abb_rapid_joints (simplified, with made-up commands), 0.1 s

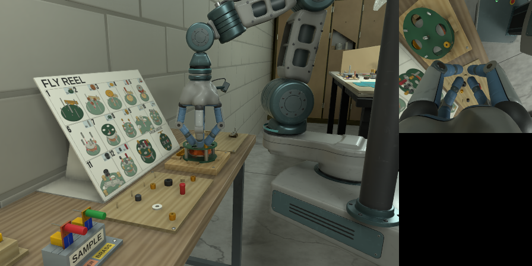R joints -17 -36 -17 136 0 62 -86, 358 225 102, 0 0 -100, -74 67 0, 21, tips 0 -21 157, 19 0 157, 0 19 156, -20 0 156. Torso joints 583. Base. Camera -233 713 317, 75 -62 -25, -64 -77 -1
MoveAbsJ [-16.6,-35.6,-17.5,135.8,0.5,61.6,-86.0], v10, fine, tool0;
g_MoveTo 20.5;
Set_thumb [0.0,-20.7,157.0];
Set_index [19.4,0.0,156.6];
Set_middle [0.0,18.8,156.3];
Set_ring [-19.7,0.0,156.4];
Set_torso [583.4];
Set_base [0.0,0.0,0.0];

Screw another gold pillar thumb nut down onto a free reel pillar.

MoveAbsJ [-23.6,-36.7,-16.3,134.8,0.1,61.3,-77.9], v300, fine, tool0;
g_MoveTo 24.0;
Set_thumb [0.0,-21.9,156.9];
Set_index [21.4,0.0,157.7];
Set_middle [0.0,21.6,157.5];
Set_ring [-21.9,0.0,157.5];
